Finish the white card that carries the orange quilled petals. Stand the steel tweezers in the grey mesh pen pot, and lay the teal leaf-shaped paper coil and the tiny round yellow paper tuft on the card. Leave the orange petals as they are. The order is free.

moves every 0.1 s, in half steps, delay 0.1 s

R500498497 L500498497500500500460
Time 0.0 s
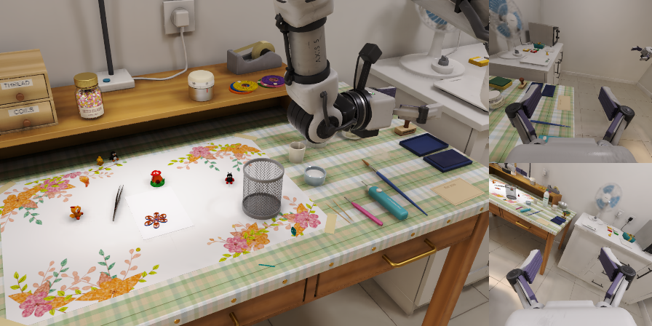C532 R745582385435517574565462565096e755506310 L577582434589507545546488412096e516504386

L487508494496498502460
L468522489488494505460
L452534483477490509460
L444540479471486512460
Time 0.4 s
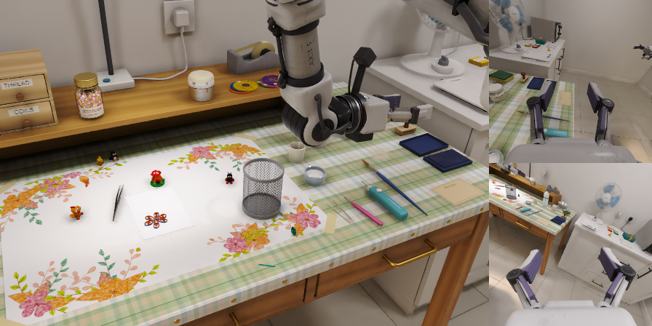C532 R745582385435516574565462566096e755506310 L572587432587514548550483415052e509505383

L444542479467484514468
R498498499 L449540480465484517500
L452536483466486518500
L455534483468486520500
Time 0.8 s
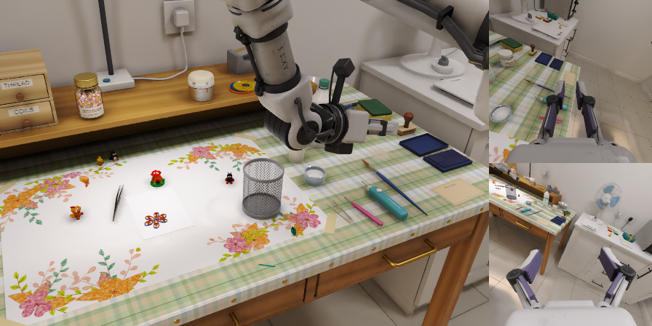C532 R745582385435517574565462566096e755506310 L561595429579535551561470427020e497506374

L456534484468486520500
L458532485466484521500
L458532485469484521500
L459530484469484521500
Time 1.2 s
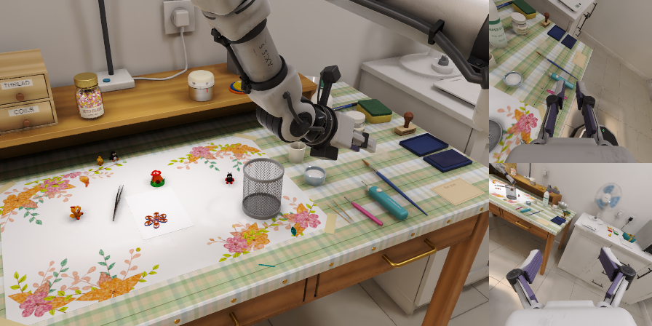C532 R744582385435516574565462566096e755506310 L553602426567556549573464441020e489506366

L457530482471484522500
L457530482471484525500
L457532482471484525500
L459530484472484524500
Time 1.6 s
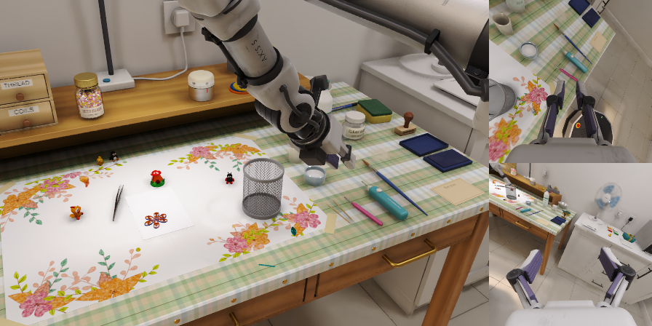C532 R744582385435517574565462566096e755507310 L544609423551575542584466458020e486505363

L459532484474482525500
L458534485478480526500
Re499504504 L458538485482476527500e536488535
L459542486487474528500
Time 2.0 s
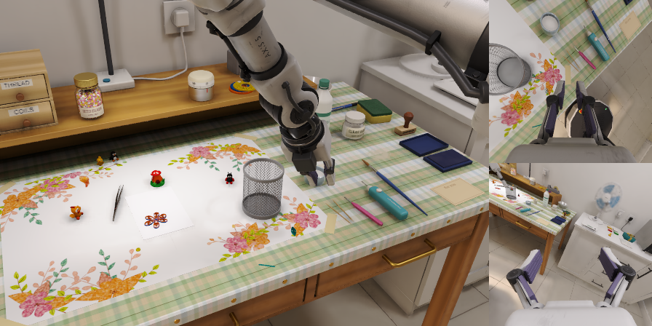C532 R744583385435517574565462566096e756507309 L535617420532588535594476475020e488505365

L461546491488472529500
L467558493490470528500
L476556498492472525500
L484558500496474520500
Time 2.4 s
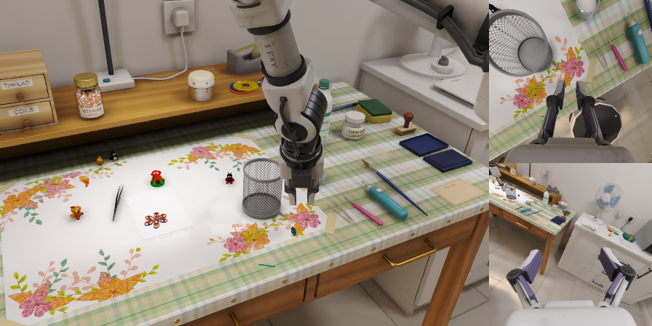C532 R745582385435517574565462566096e755506310 L528628419508594533600493495020e503504378

L492548501498482514500
L498534499499490507500
L498518499
L500510497
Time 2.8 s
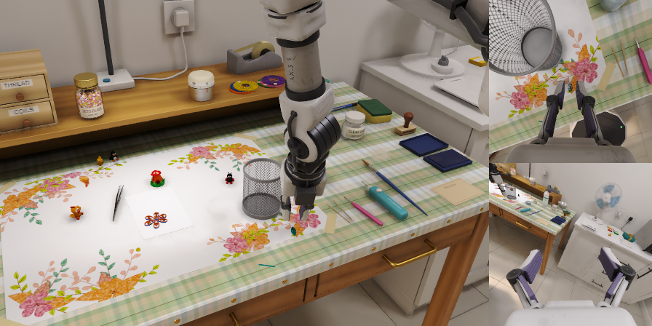C532 R745582385435517574565462565096e755506310 L527636420499595532600500504020e513508386

hold
hold
hold
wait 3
L497496497
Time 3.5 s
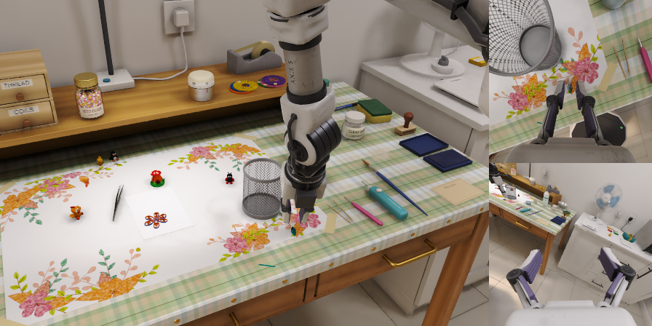C532 R745582385435517574565462565096e755506310 L527636420499595532600500504020e514509386

hold
hold
hold
L500500497
L500504500500496500500
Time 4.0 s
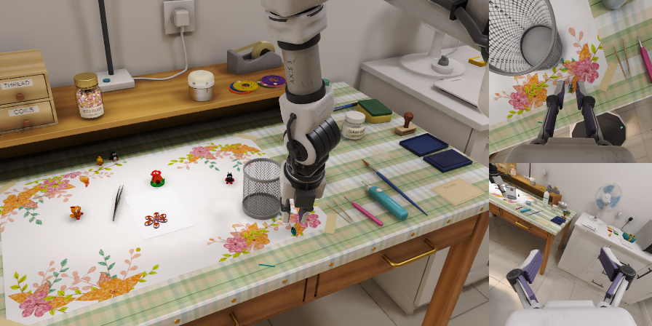C532 R745582385435517574565462566096e755506310 L527636420499595532600500504020e514509386

L500508500500494500500
L500508500500492500500
L500508500500492500500
L498510499500494500500
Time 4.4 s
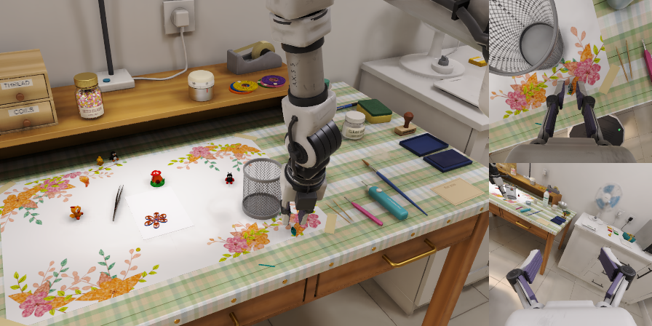C532 R745582385435517574565462566096e755506310 L527638420497595532600500509020e516510387

L498510499500496500500
L498508499
L500508497
L500508497
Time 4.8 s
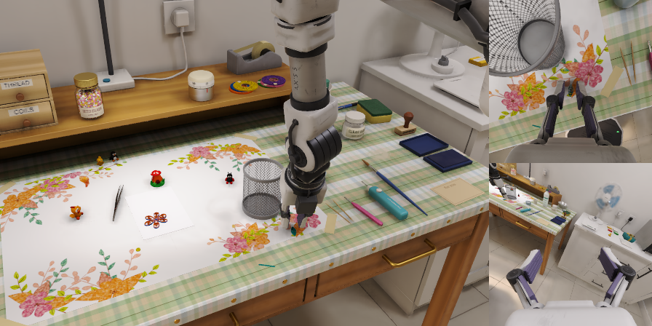C532 R745582385435517574565462565096e755506310 L527640420497595532599500511020e518512389

L498506499
L500504500
L500504497
L500504497
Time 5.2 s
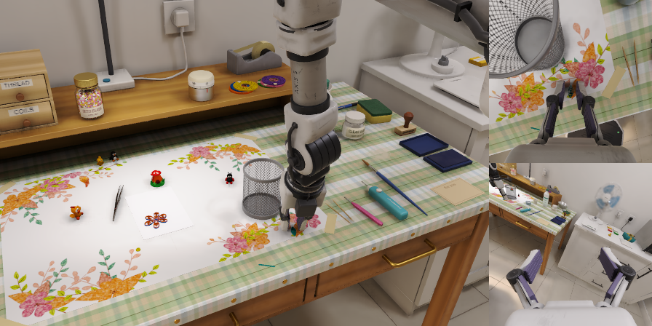C532 R745582385435517574565462565096e755506310 L527642420497595532599500511020e519513389

L498504499
L498498499
hold
hold
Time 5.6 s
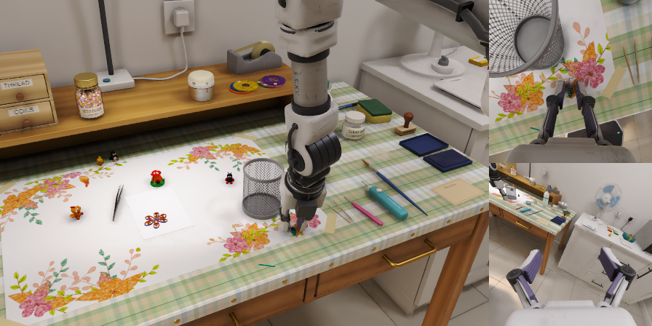C532 R745582385435517574565462565096e755507310 L527642420497595532599500511020e519513389

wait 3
L500500497
L500502497
hold
hold
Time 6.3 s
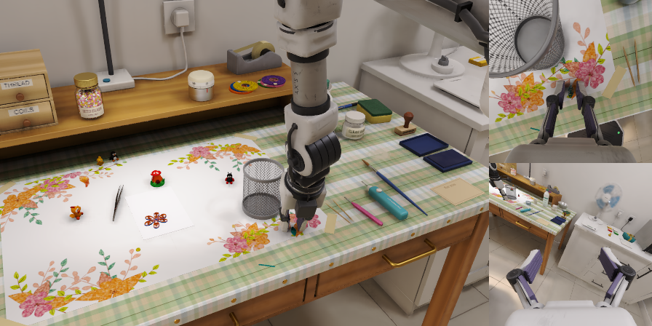C532 R745582385435516574565462565096e755506310 L527642420496595532599500511020e519513389

L500502497500498500490
L500502497500498500490
L498502499500500500490
hold
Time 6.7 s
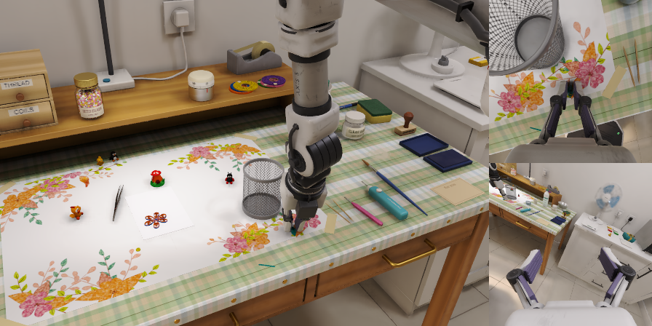C532 R745582385435516574565462565096e755506310 L527642420496595532599500512010e519513389

L498502499500500500497
hold
hold
hold
L493478499
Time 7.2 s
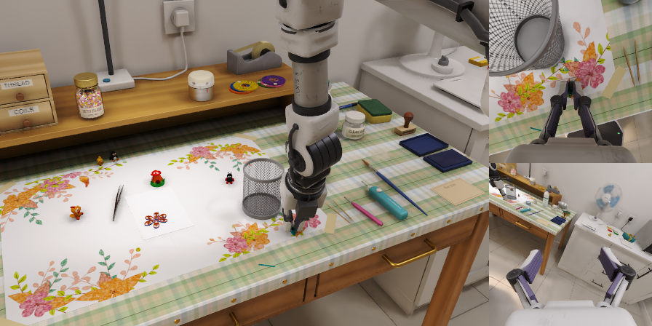C532 R745582385435516574565462565096e755506310 L527642420496595532599500512010e520513389

L481454497
L453444494
L421456488
L397474486
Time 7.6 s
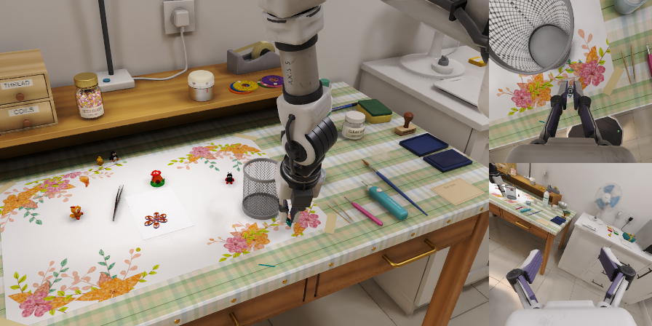C532 R745582385435516574565462566096e755506310 L521634420496595532599500512009e503508379

L387488488
L387496494
L390498504502500501500
L392496519512500502500
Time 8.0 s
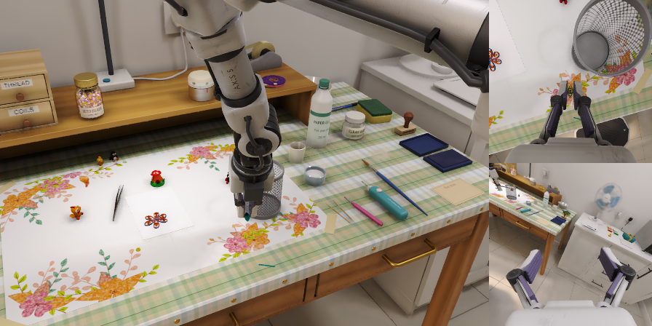C532 R744582385435517574565462566096e755507310 L499632418497595532599499512009e484514362

L395494534520502504500
L405494548523502504500
L415494554523502504500
L439496548516502503500
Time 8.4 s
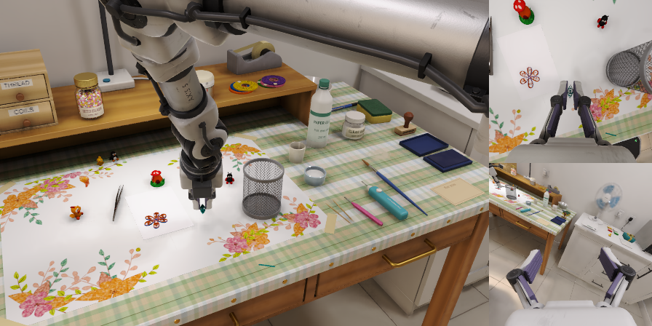C532 R744582385435517574565462565096e755507310 L478632426496590544599499511009e481518359

L456494536
Re499502504 L459494533497500500500e538510545
L446502539483500499500
L437518541472500500500
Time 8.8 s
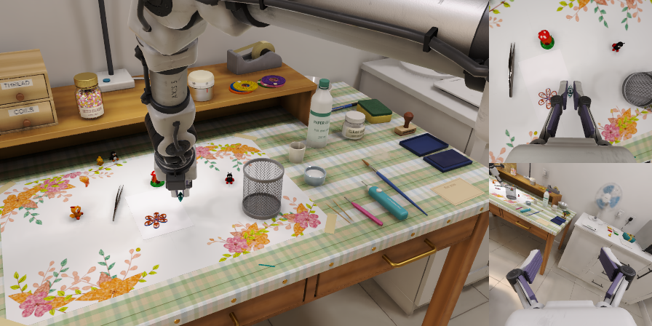C532 R744583385435517574565462566096e755507310 L469633434497588548600498509009e488521368

L446532533467498501500
L475544521477498502500
L495534509
L503520500
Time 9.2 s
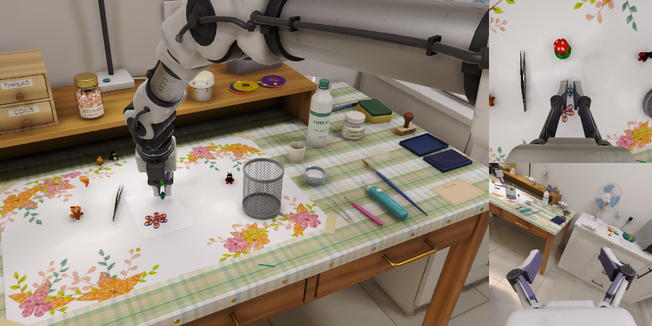C532 R744582385435517574565462566096e755506310 L460639441497595531600500510009e500536378

L503510497
hold
L501500498
hold
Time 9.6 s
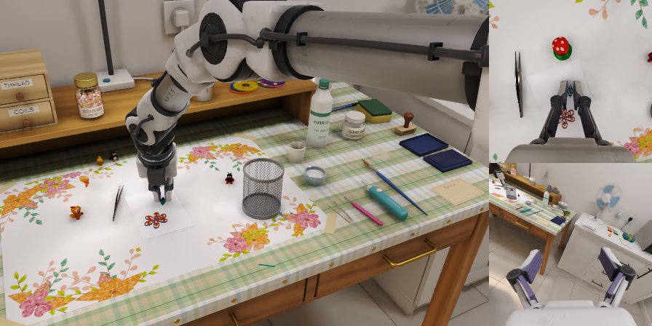C532 R745582384435517574565462565096e755506310 L460641441497595532600500510009e501539378

hold
hold
hold
hold
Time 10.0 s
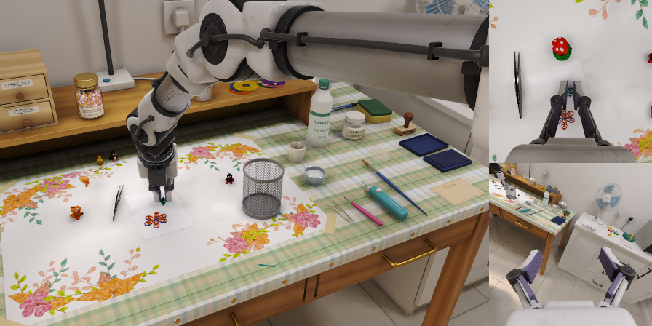C532 R744582385435517574565462565096e755506310 L460642441497595532599500510009e501539378

hold
L503496497
hold
L501496496
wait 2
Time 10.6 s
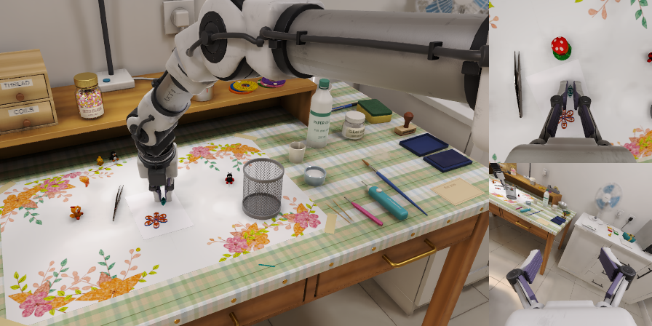C532 R744582385435517574565462566096e755506310 L460641441497595532600500510009e501538378

L503498497500502500510
hold
L501498498500500500500
hold
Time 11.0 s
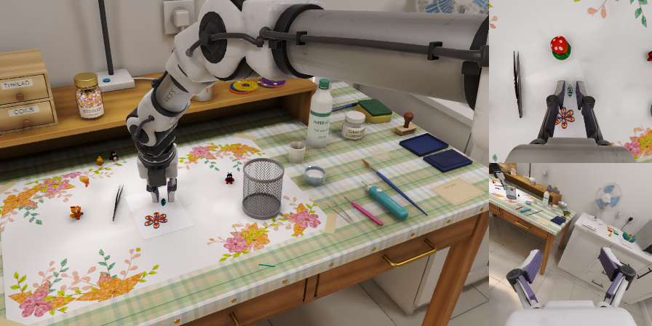C532 R744582385435517574565462566096e755506310 L461642441497595532600500509020e501538378

hold
hold
L495472493500500500494
L489450485500500503500
L464442465500500506500
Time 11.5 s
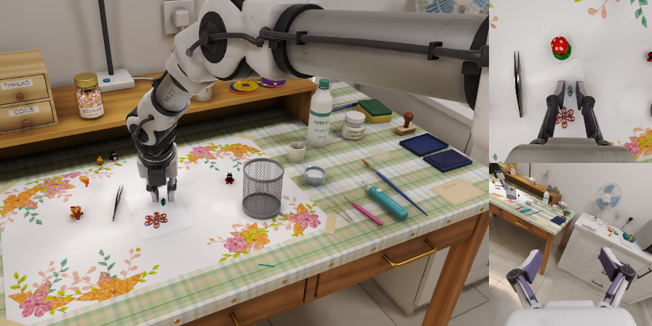C532 R744582385435517574565462566096e755506310 L460639440497595532600500510014e498532377

L443454444501500508500
L427474431502500510500
L426492432501500511500
L437508447502500510500
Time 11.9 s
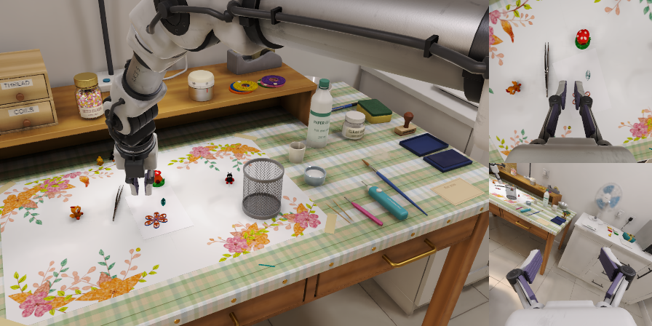C532 R744582384435516574565462565096e755506310 L448631429491594533599506509014e486525366

L452516464502500507500
L472518484
L487516494
L497512500499500502500
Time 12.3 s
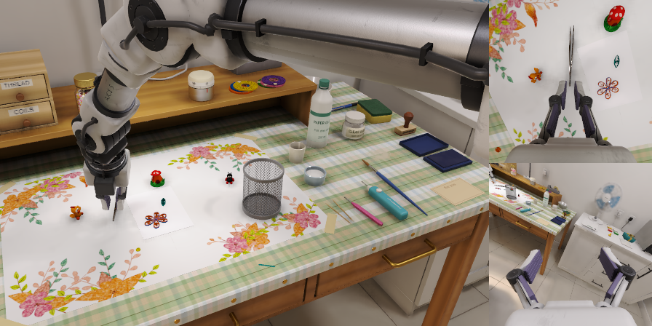C532 R744582385435517574565462566096e755507310 L439635424488593534599510509014e486530366

L500506500
hold
hold
hold
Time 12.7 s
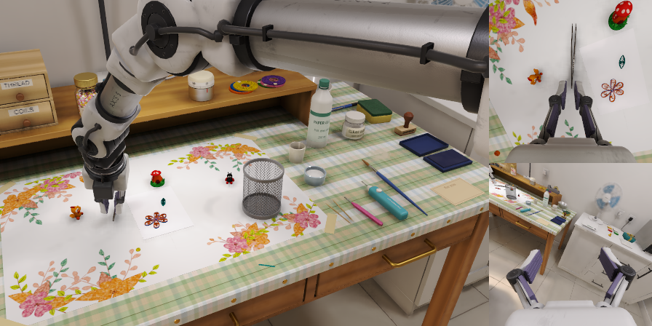C532 R744582385435517574565462566096e755506310 L439636424487593533599510509014e488531367

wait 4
L504508501
L505520504
L502522504
L500518500
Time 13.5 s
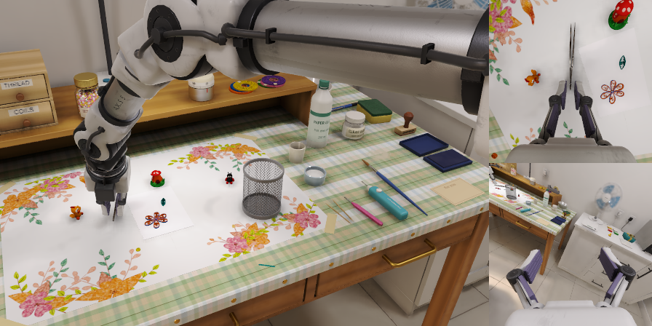C532 R744582385435517574565462566096e755506310 L439639425487594533599510509014e490536369

L500512497
hold
L501502498
hold
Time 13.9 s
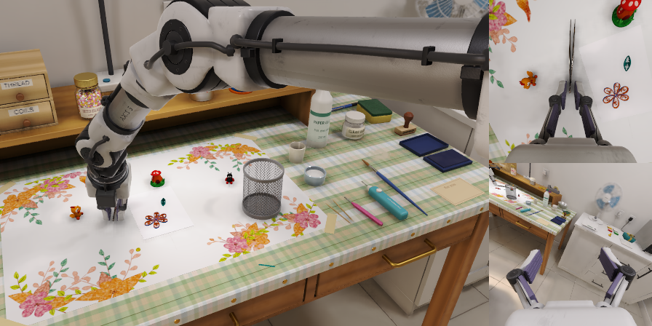C532 R744582385435517574565462565096e755506310 L439642425487593533599510509013e491539370

hold
L500502497
hold
L500502497500498500487
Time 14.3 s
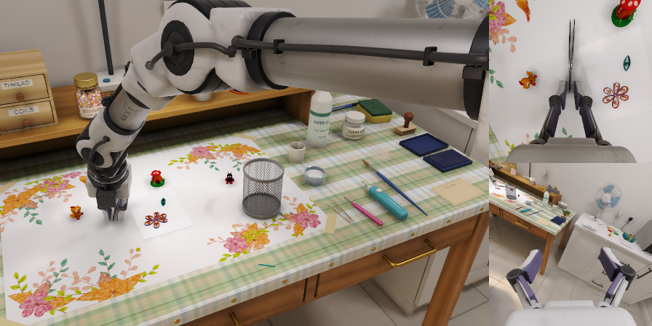C532 R745582385435517574565462565096e755507310 L439642425487593533599510509013e491539370

hold
hold
hold
hold
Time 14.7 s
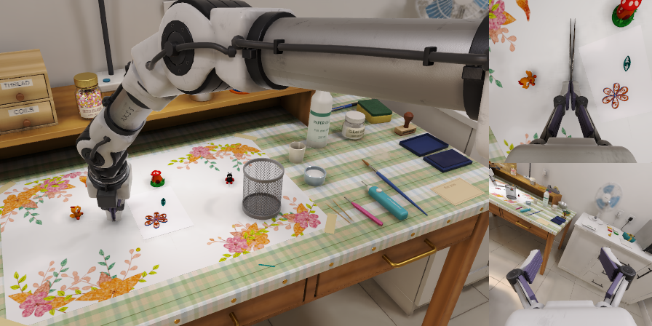C532 R745582385435517574565462565096e755507310 L439642425487593533599510510002e492539370

hold
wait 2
L500474494
L501450493499500502500
L503438490496504502500
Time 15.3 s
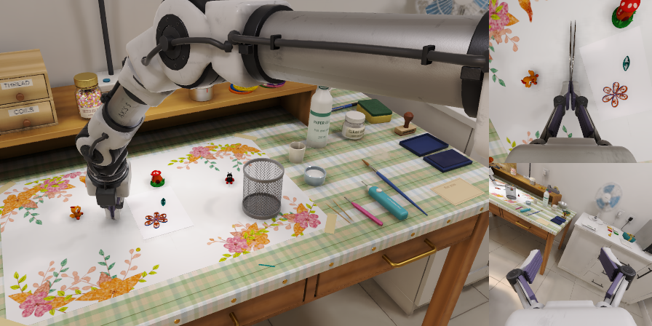C532 R744582385435517574565462566096e755507310 L439638424486593533599511510002e488532368

L505440488495506503500
L506444490492508504500
L508446491488510505500
L506444490484512507500
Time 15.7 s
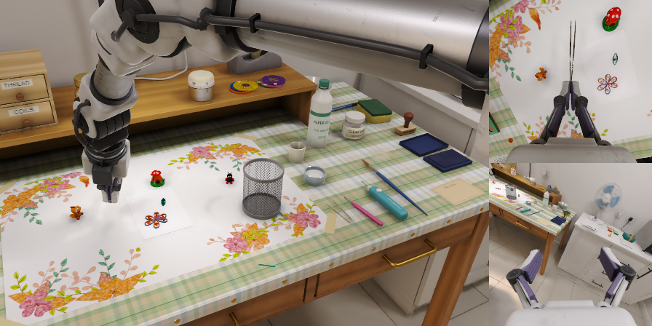C532 R744582385435517574565462565096e755507310 L440627423486595528599514504002e482522360

L505438488482514509500
L508430488480518512500
L513426488474520515500
L523428491473522516500
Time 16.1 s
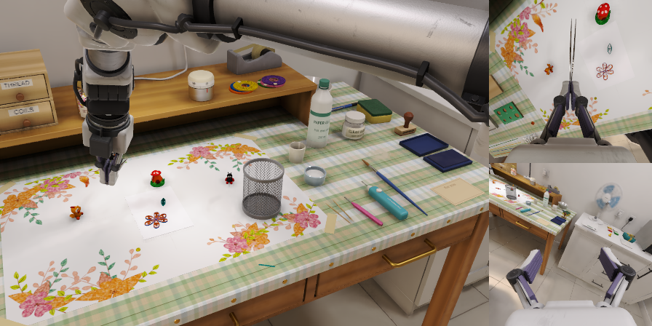C532 R744582385435517574565462566096e755507310 L441614422481597517597521489002e476517352

L534436494473522516500
L544448498471522515500
L551456501470524517500
L557466504470524517500
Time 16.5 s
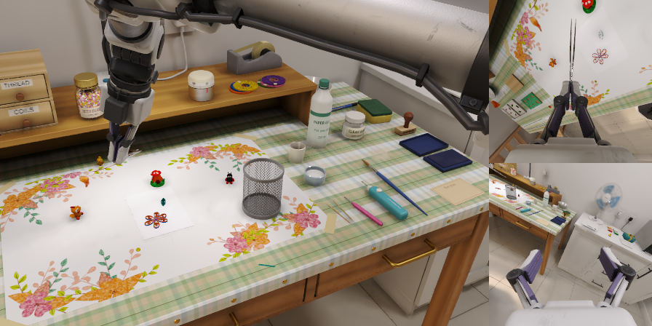C532 R744582385435517574565462566096e755507310 L449604422471596502591528469002e479510355

L559472505471522515500
L557476506473522514500
L556478508473524514500
L555480507473522514500
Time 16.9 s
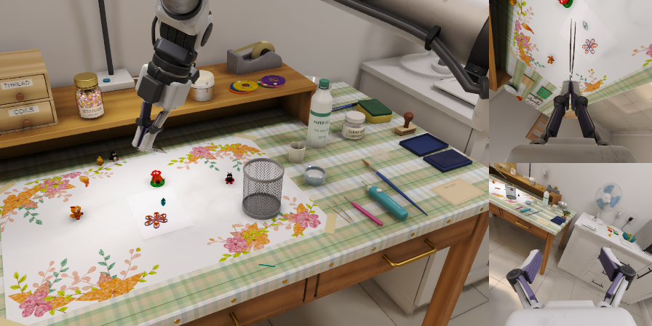C532 R744582385435517574565462565096e755506310 L460599424460591490581530449002e490502366

L556480508471522515500
L558480509471522515500
L558480509471522515500
L558480509473522514500
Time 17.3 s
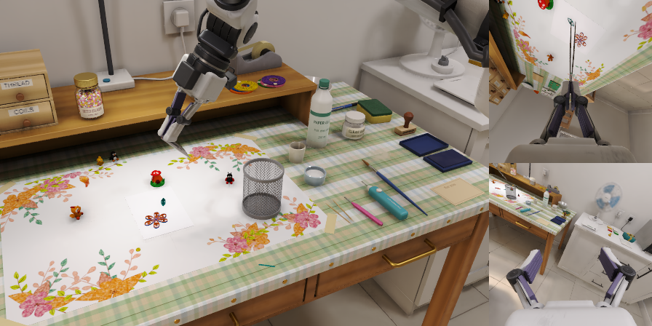C532 R744582385435517574565462565096e755506310 L472596427448583479568526432002e504499378

L558480509473522514500
L559480511473522514500
L562480510473522514500
L565478513473522514500
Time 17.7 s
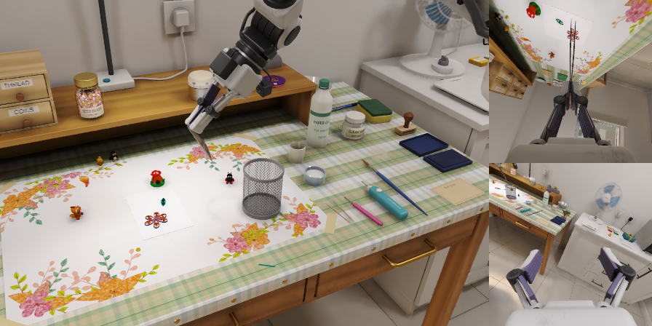C532 R744582385435517574565462565096e755506310 L484592429436572474554518417002e520498386

L569476514474522515500
L574476515474522515500
L578476516474522515500
L574482515477518512500
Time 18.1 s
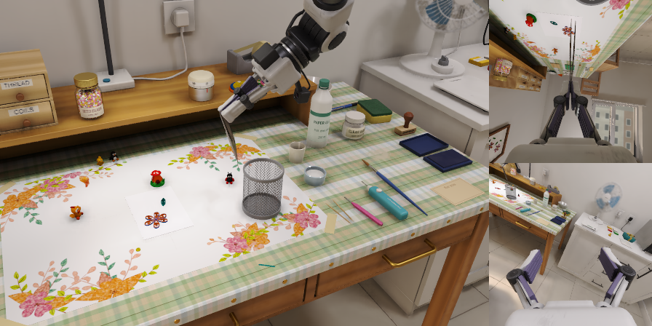C532 R745582385435517574565462565096e755506310 L499587433424559473538506408002e537498392

L565490513482512509500
L540502508492506504500
L520510504
L506510500
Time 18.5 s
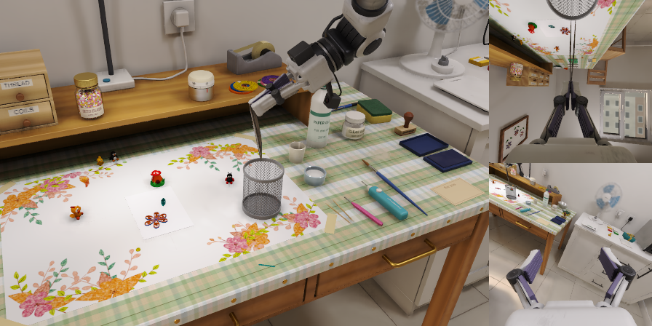C532 R745582385435517574565462566096e755506310 L509587435420554473532500405002e547501395

hold
hold
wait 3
L497498497
L494500498
